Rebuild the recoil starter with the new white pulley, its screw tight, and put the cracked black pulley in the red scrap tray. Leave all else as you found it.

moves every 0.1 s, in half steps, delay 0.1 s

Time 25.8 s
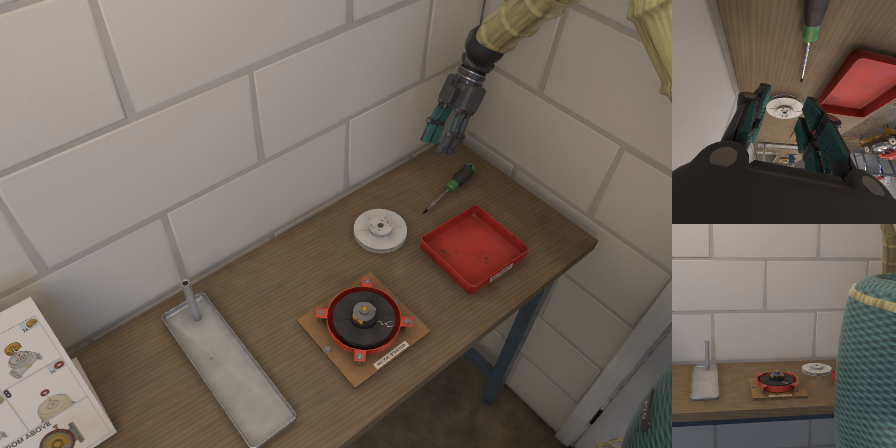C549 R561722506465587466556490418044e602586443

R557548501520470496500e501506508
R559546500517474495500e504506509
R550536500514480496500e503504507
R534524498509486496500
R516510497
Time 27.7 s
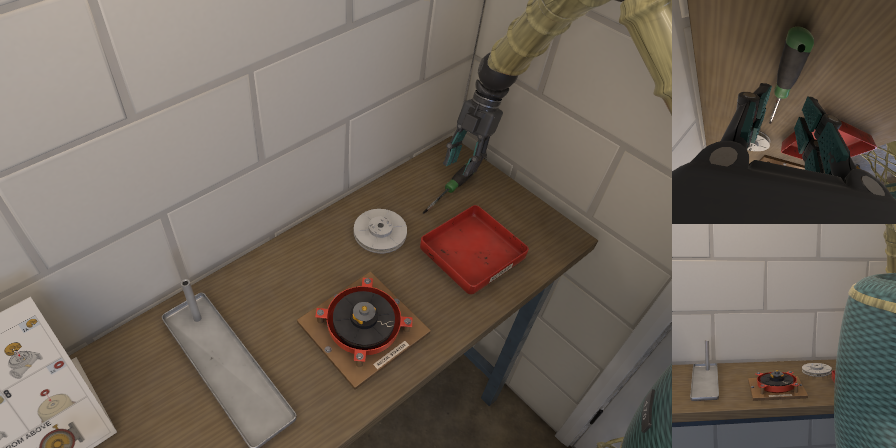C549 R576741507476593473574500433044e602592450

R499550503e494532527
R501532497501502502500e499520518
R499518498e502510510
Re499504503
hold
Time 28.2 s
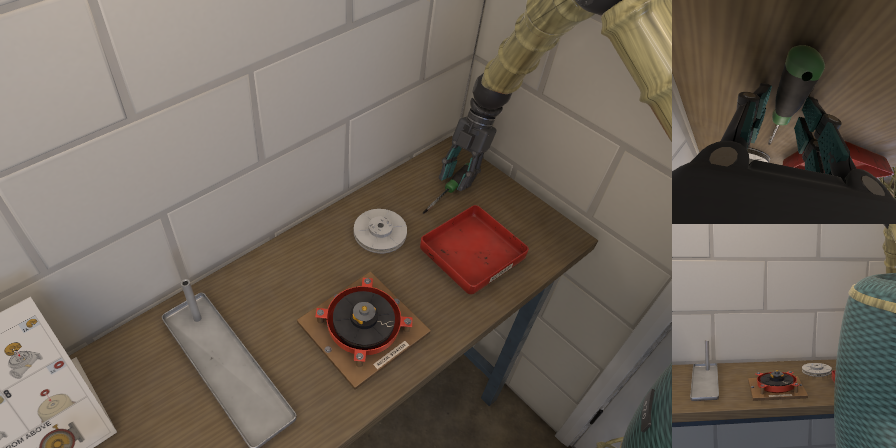C549 R575753508475593473573500432044e601600456

hold
R501498497502500499460
R501498497502500499460
R499498498500500500460
R500500500500500500468
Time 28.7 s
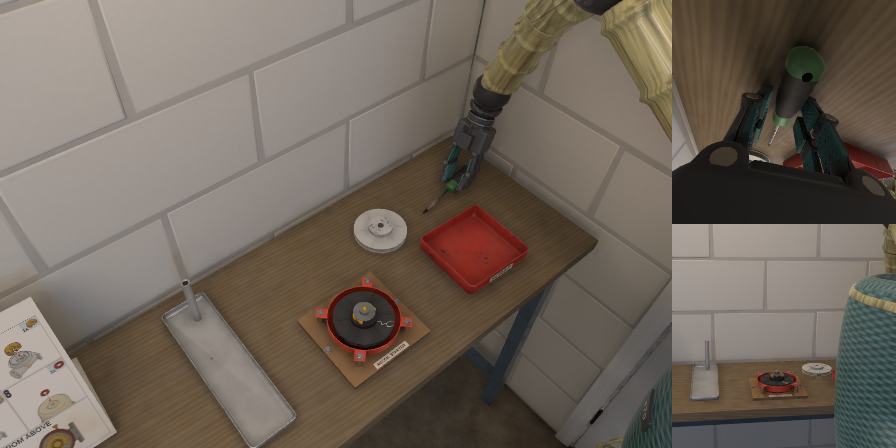C549 R575753508476593474573500432032e600599456

hold
hold
R499484498
R498466496
R493448490498506501500
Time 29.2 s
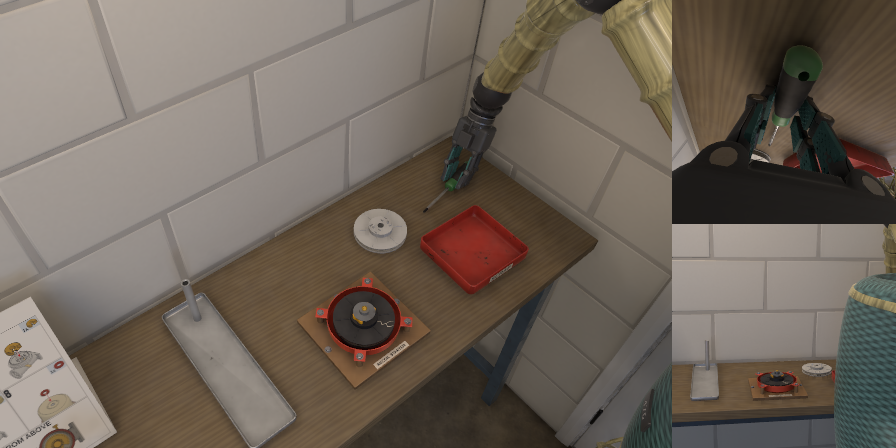C549 R575751508475593474573500432032e600599455

R486442482495512502500
R473454473492520506500e506470473
R462472464490526507500
R457484458488532507500
R455484457486532508500
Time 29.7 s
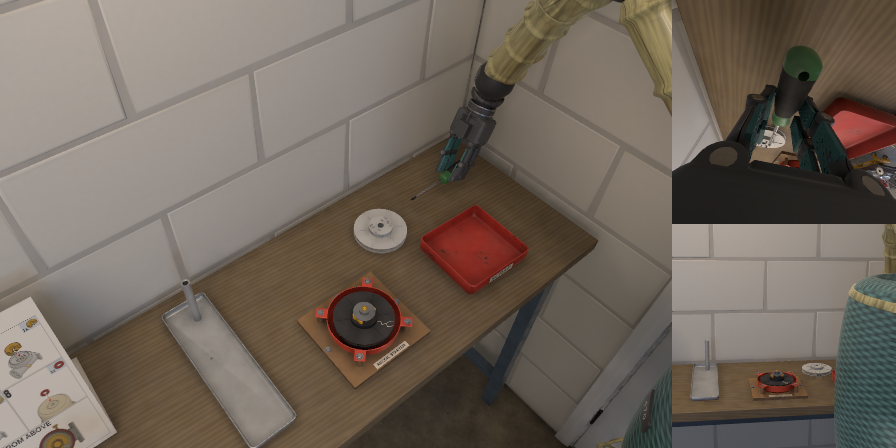C549 R569740501467591473561498420032e602590448

R456484456484532507500e506486489
R456484456484532507500e503486488
R454486455484532507500
R455486458483532505500
R455486458481532506500e505490491
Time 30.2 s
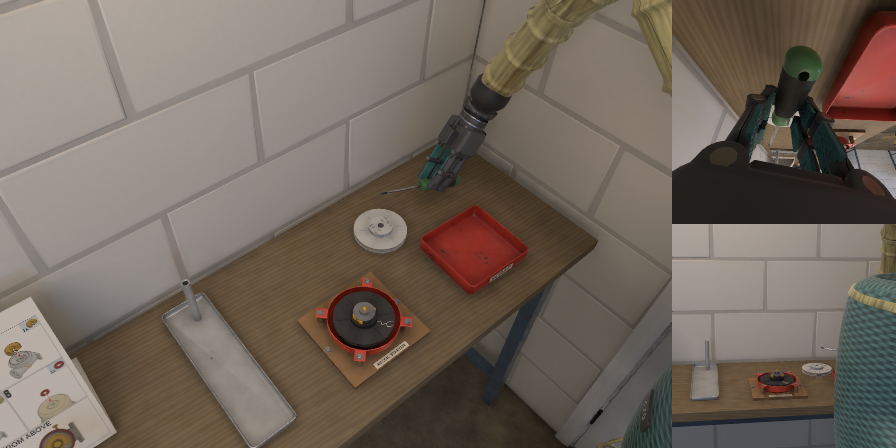C549 R556736489453584473534488407032e604586445

R453484457481530506500
R452484456480530504500
R454482459478530505500
R456482460478530505500e502494495
R455484458477528503500
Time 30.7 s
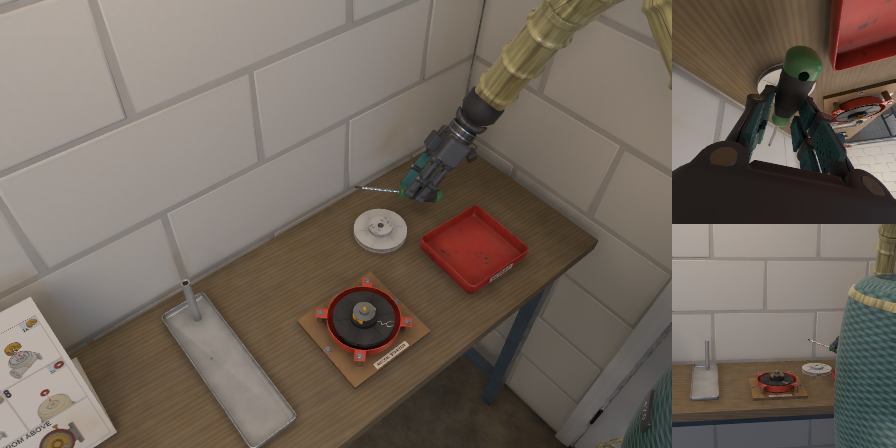C549 R544732478442577473507471405032e606583443

R451484458476528504500
R451482458476528504500
R455482463475526502500e500498496
R453482464475526502500e495498493
R450482461475526502500e497500497
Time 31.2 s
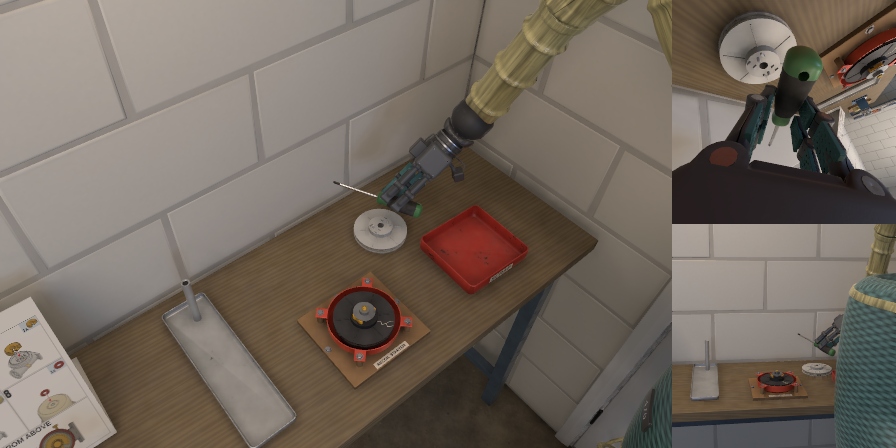C549 R531728468433569472484450415032e606582441

R452482460473526503500
R453482462473524503500
R453482464472524501500e497502497
R452482465471522499500e493502494
R449480463471522499500e495502498
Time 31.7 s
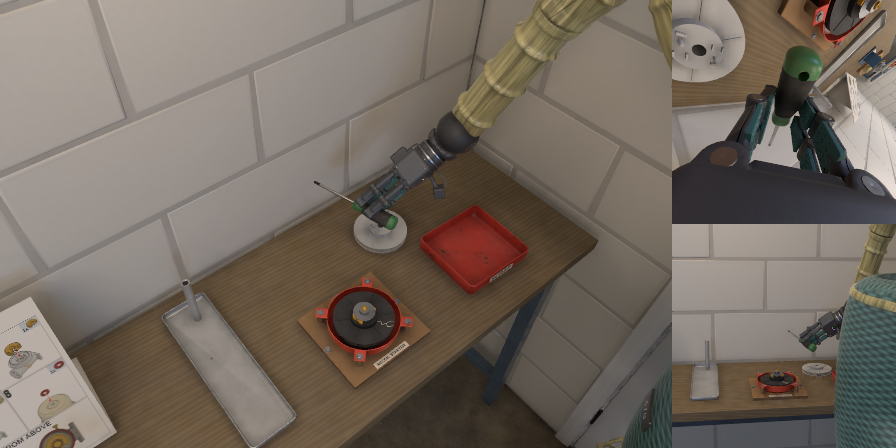C549 R517724458426561473466431436032e605582441

R449478463472522501500e496502502
R452480465471522499500e497504503
R452480466470522500500e497506503
R451480467470522500500
R450480465469520498500
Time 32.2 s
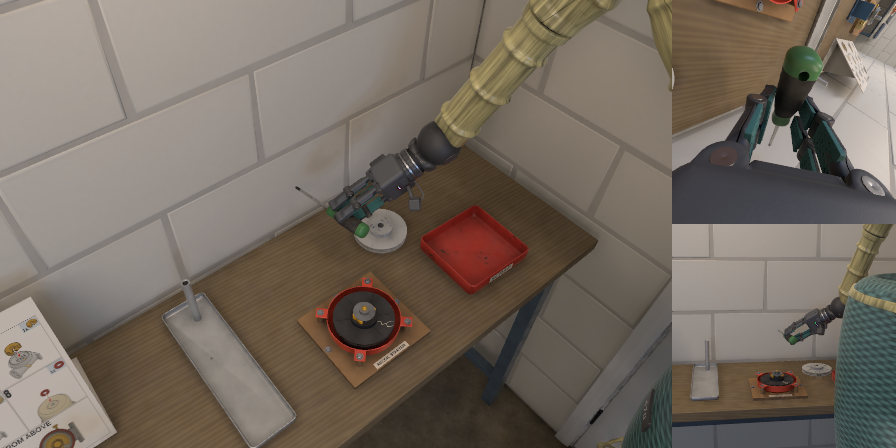C549 R504718448420554473456417466032e604582440

R450480465469520498500
R451480467471520498500
R451480469470518496500
R451478469468518497500
R450478470468518497500
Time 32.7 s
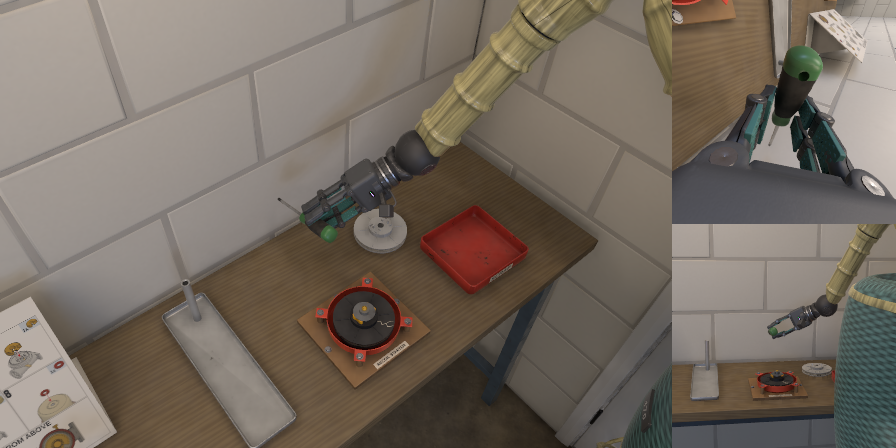C549 R490713439417548473450414500032e602584441

R450478470468518497500
R450478470468516497500
R450478470468516497500
R449478472469516494500
R449476472469516494500
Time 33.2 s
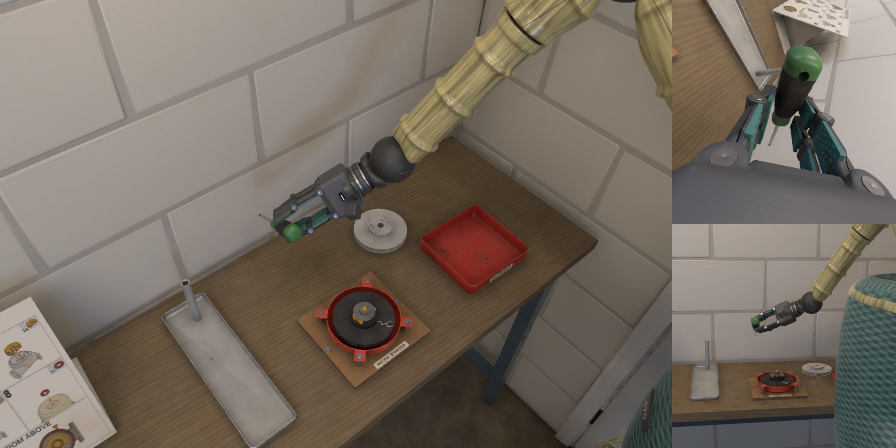C549 R476707431414544473449421534032e600588444

R449476472467516495500
R450478472467516495500
R449476474468516492500
R449476474468516492500
R449478474468516492500
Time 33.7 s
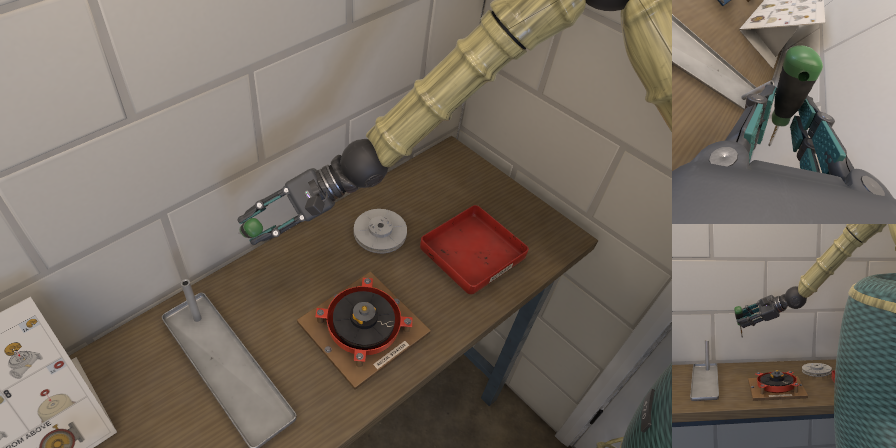C549 R462701424413541473451440563032e597593447

R448478477468516492500
R448476477468514492500
R448474477468514492500
R448476477468514492500
R448476477467514490500
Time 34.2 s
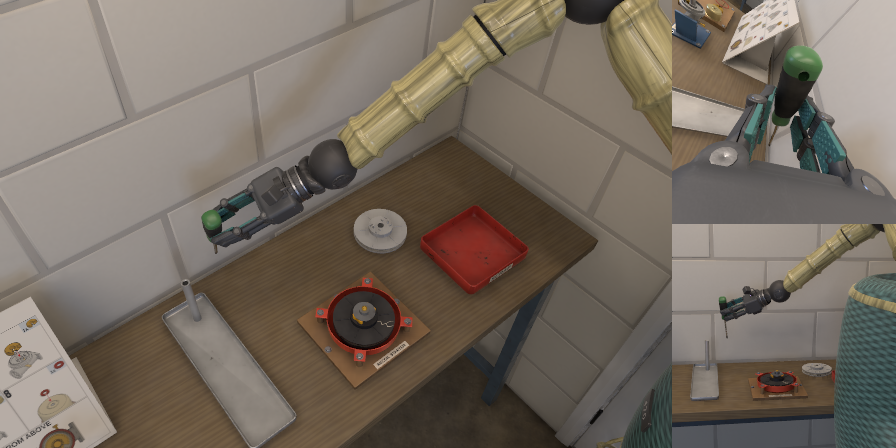C549 R447695418413540473458466584032e593600450

R448476477467516490500
R452474480470514491500
R456478480472512491500
R468482486478510494500
R479490492486506498500
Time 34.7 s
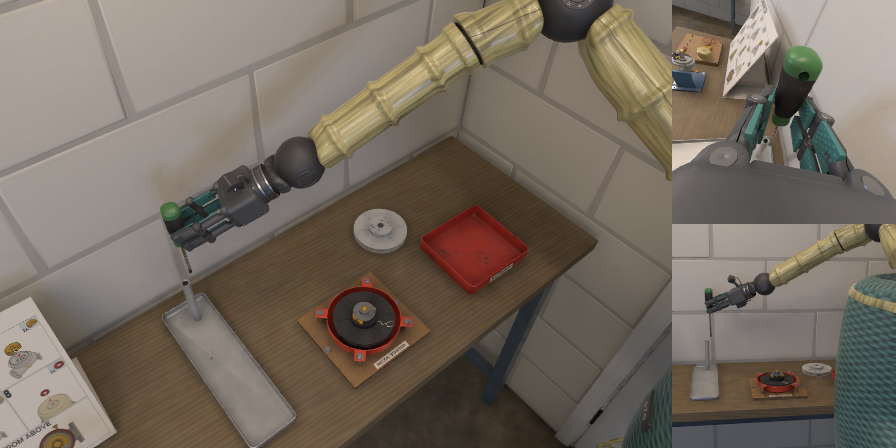C549 R434689412413541472468495595032e588609453

R489492494493502499500
hold
hold
hold
hold
hold
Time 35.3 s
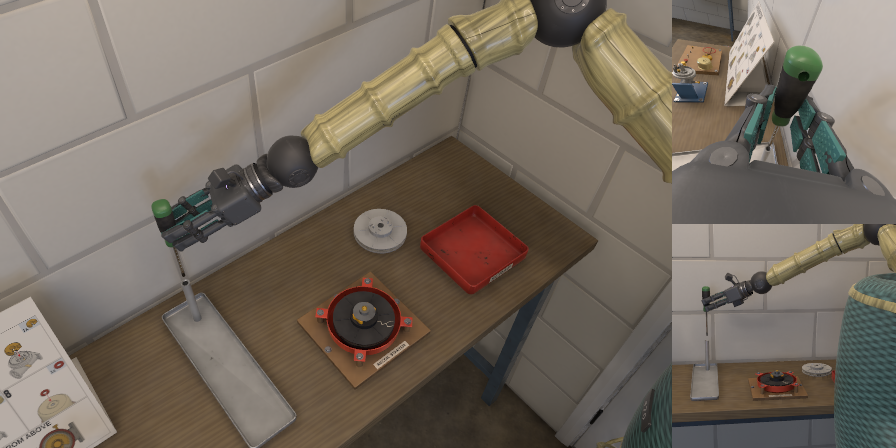C549 R432688412413540472469500595032e586611454

R500506500
R498514501
R496526500499502498500
R496538500
R497550499
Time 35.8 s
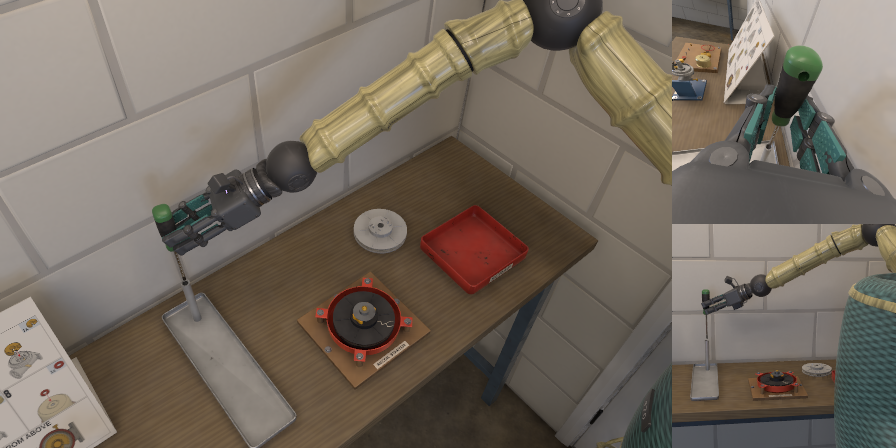C549 R431692412413541472470501595032e585612453

R499562498498500501500e481534506
R500574500e478540505
R501580502
R500572500
R501558497
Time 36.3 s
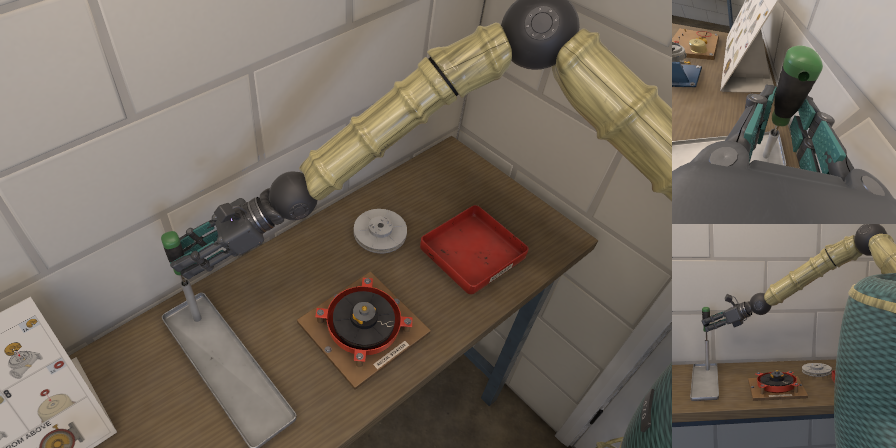C549 R431711412413541472470502595032e579621453

R501536497
R502520499
hold
R502502499
hold
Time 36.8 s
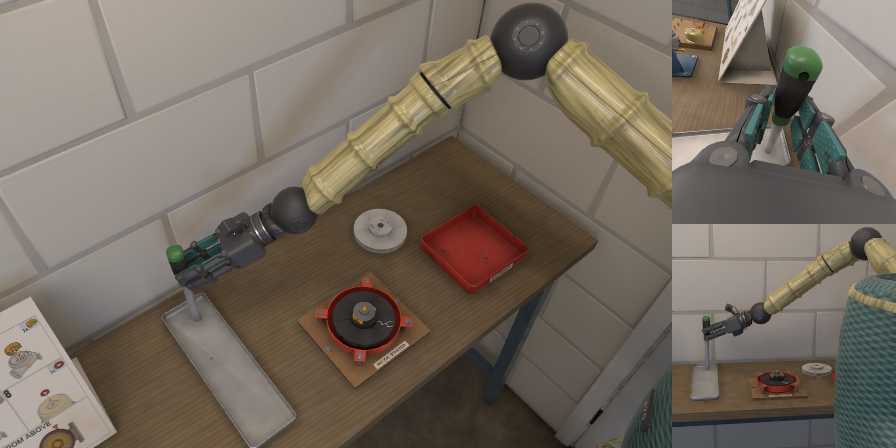C549 R431719412413541472470502595032e576625452

hold
R499498498502500499524
hold
R500498500500500500500
hold
hold
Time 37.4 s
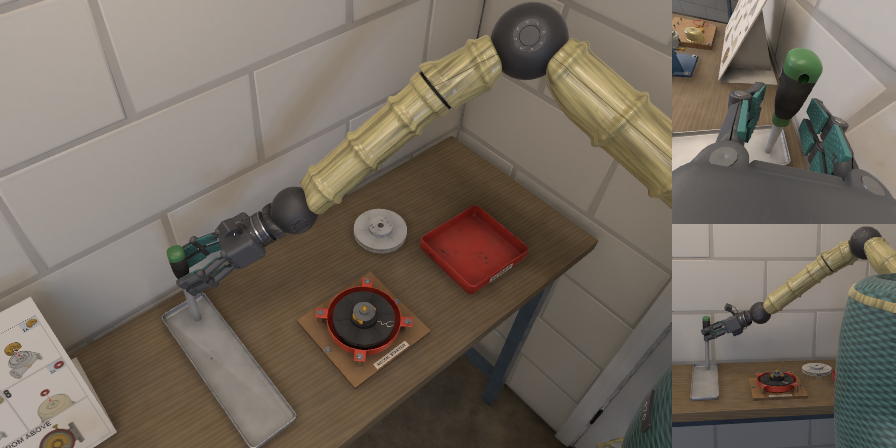C549 R431718412413541472470501595056e575624451

hold
hold
R514494502
R530486509
R546472515504498498500
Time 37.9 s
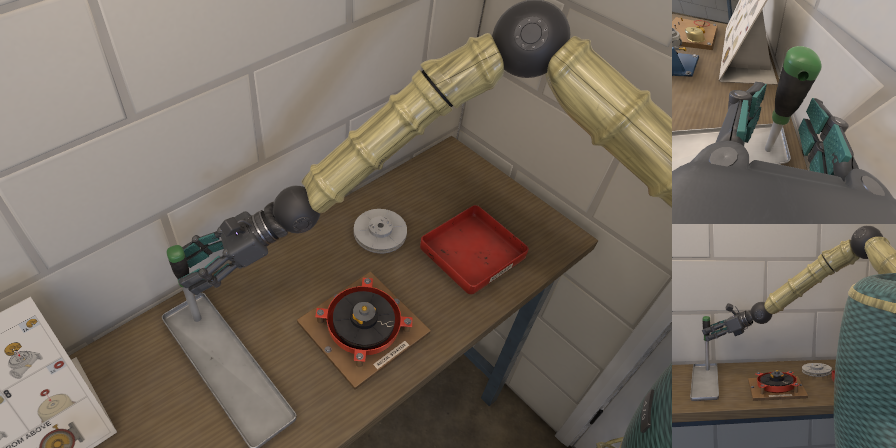C549 R433718413413541472470501595056e576624452

R552462514510494493500
R542458510517490490500
R528460503525488487500
R515462500528486483500
R507464497530484483500
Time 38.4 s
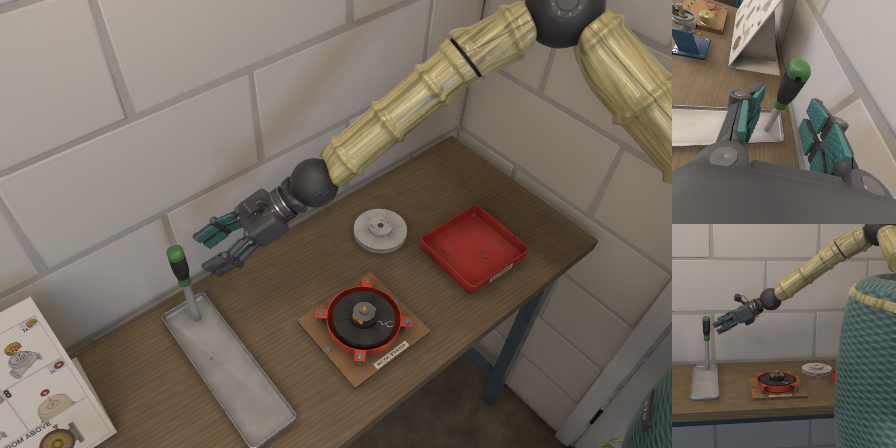C549 R444708415419552473463490592056e586612454

R507466501530482483500e522522536
R507466501530480483500e516524530
R504468498528478483500e506520519
R500470496527478482500e496514506
R499474494525478482500
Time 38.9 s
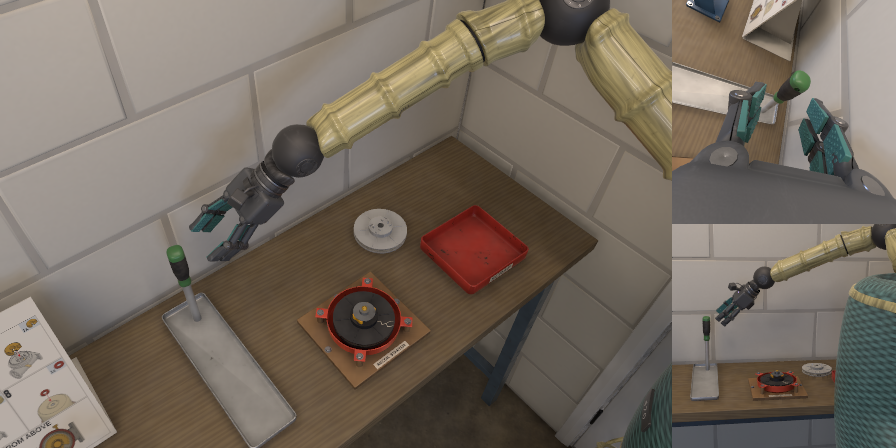C549 R445699415433570476444474579056e591615461

R498476495526476484500
R497478497524476485500
R496480495523476483500
R494482496523474483500
R491484495521472484500
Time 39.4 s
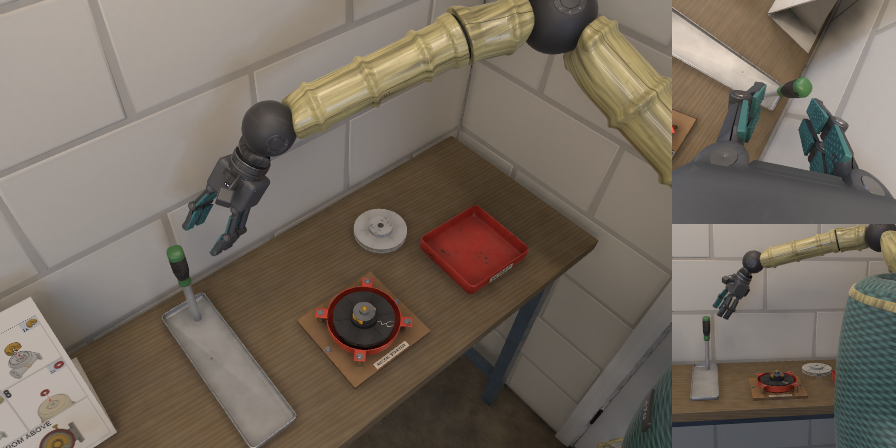C549 R445693414450585481424468557056e586617458

R489486496521472484500
R487490495520472485500
R484492494520472485500
R482494495519472483500
R482494495517470484500
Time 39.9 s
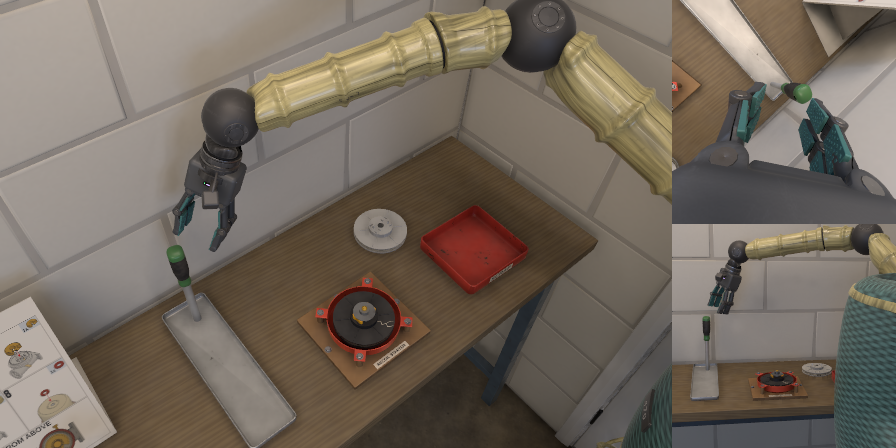C549 R441690413468594487408472528056e577620450

R480500494515470485500
R478502494515470485500
R475504493515468485500
R473508492512468484500
R470510491512468484500
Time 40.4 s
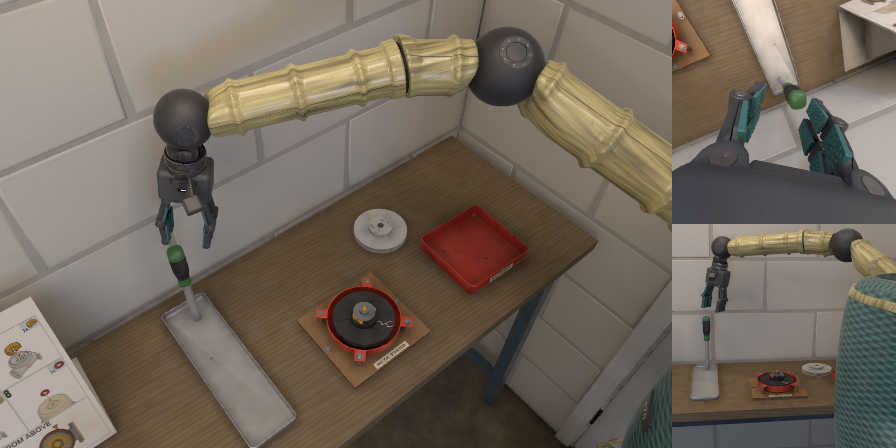C549 R435690412486599493401485497056e563626436

R468514492511468484500
R469514494510472487500
R476512495507478490500
R485508496506486493500
R493504499
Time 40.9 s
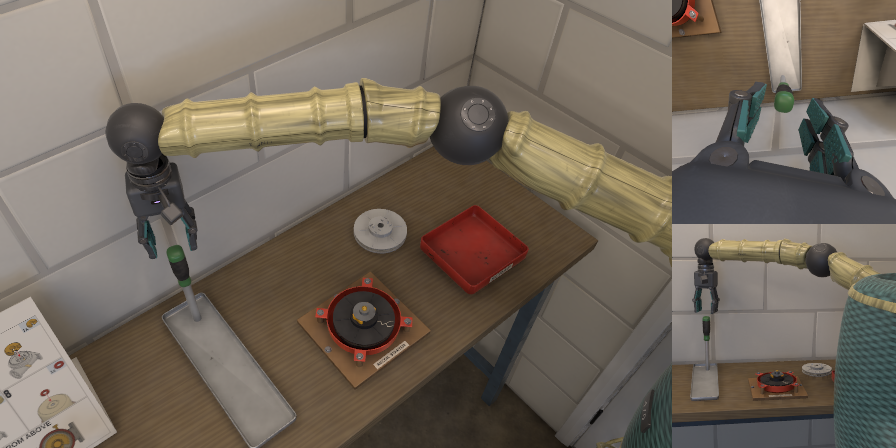C549 R428693411499600499404499471056e549638417

hold
hold
hold
R502510499500496500500
R502526499500490500500
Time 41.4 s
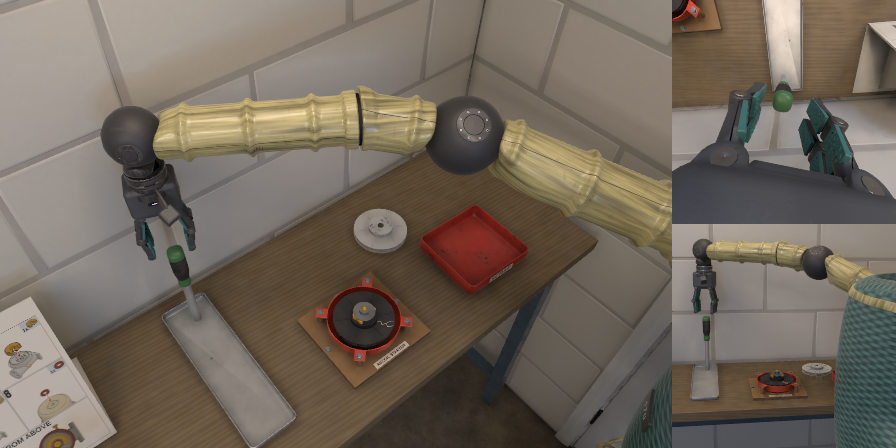C549 R427694410500600500405500470056e547640414

R503544501500488500500
R503556503500490500500
R502554504500492500500
R500544500e501512506
R501528497
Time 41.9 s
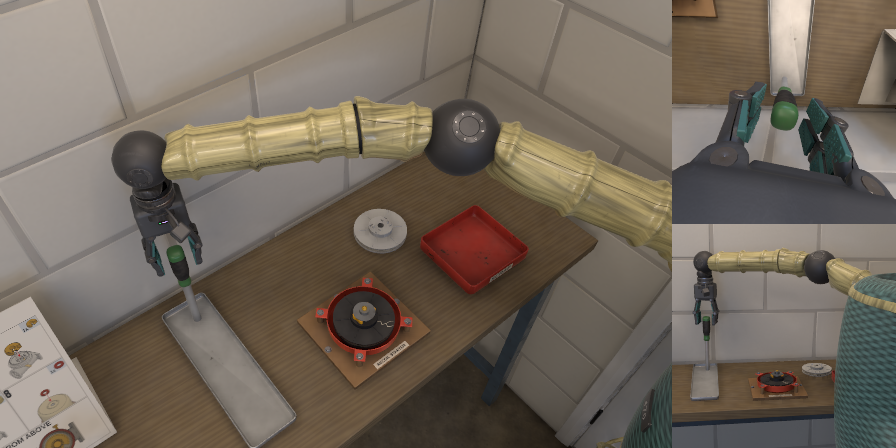C549 R428706411500600500408500461056e548644418

R501514497
hold
R500502500
R500500500500500500460
R502500499500500500460
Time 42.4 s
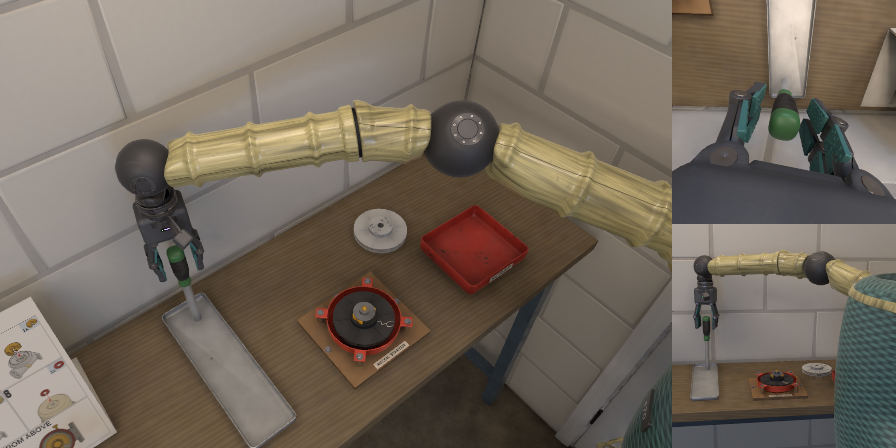C549 R428709411500600500408500461056e547645418

R502500499500500500460
R500500500500500500460
R500500500500500500490
R499498498500500500490
R500498500500500500490
R502500499
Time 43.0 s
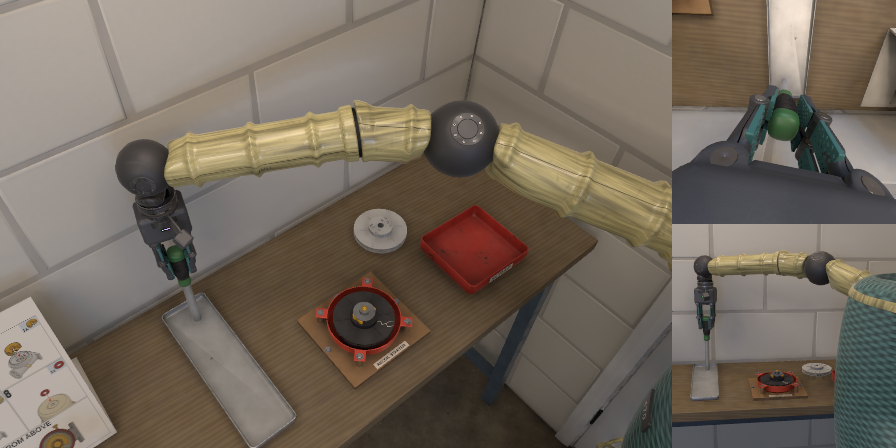C549 R428709411500600500408500461027e548645418

hold
hold
hold
hold
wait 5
R502484499
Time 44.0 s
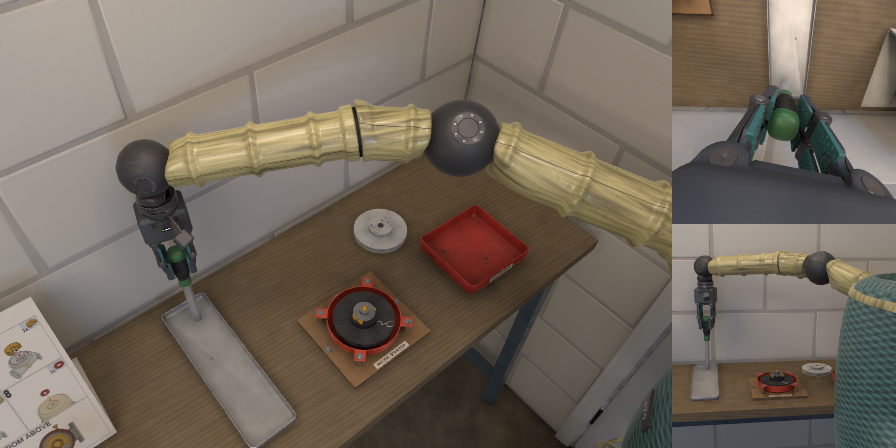C549 R428709411500600500408500461027e548645418

R500462500
R500430500
R501408497
R504396498
R508400499500504500500
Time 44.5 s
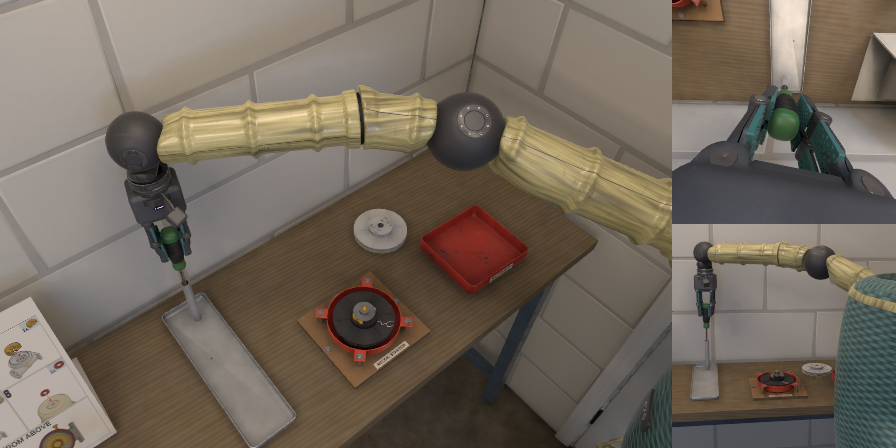C549 R428694411500600500408500461027e548640416

R524420500500512500500
R541446499500518500500
R563472499500528500500e558430566
R580492498500536500500e569428577
R592504495499538498500e577434580
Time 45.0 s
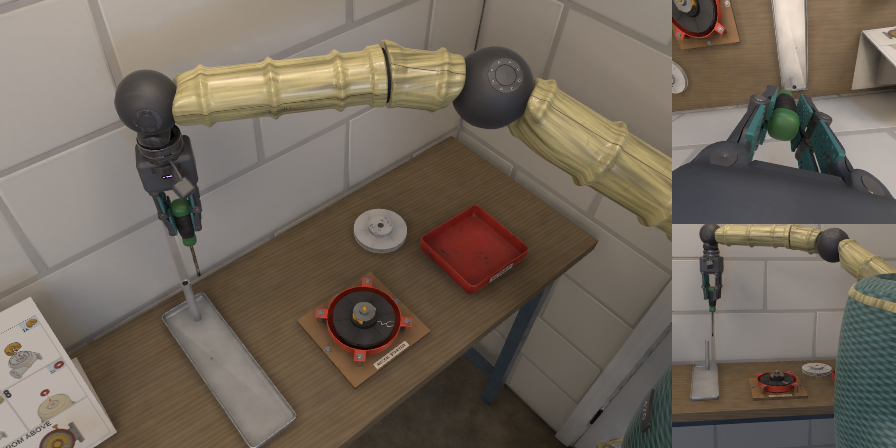C549 R439678410499600501402500478027e556625422

R597508492497538499500e576440574
R600510493499538498500
R603512492499538498500
R607514490499538498500
R610518491499538498500
